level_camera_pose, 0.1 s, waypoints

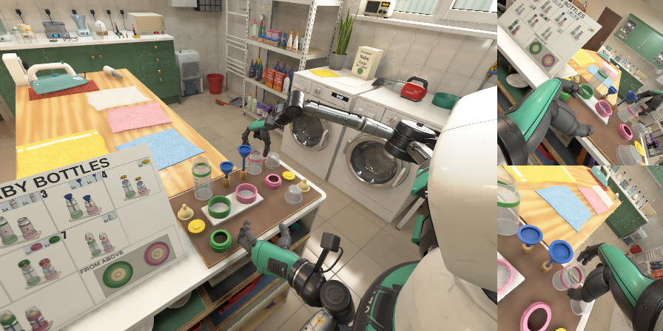R 53 451 681, -1 100 0, -80 -1 60, 61, tips 15 9 125, 24 85 125, 7 85 125, -10 40 66, -21 39 60. L 67 462 354, -2 34 94, 100 0 2, 70, tips 15 -4 125, 24 -89 126, 6 -90 126, -10 -40 66, -21 -39 60. Base. Camera 1420, 4 61 79, 100 -6 0
R513613420499600500420499560061t500500500i500500500m500500500r500500500l500500500 L517616339498534594600500502070t500500500i500500500m500500500r500500500l500500500 B500500500

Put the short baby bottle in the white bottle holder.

R513613420498600501420498560054t500504500i500496500m500496500r500500499l499500500 L517616338499534594600500501070 B500500501
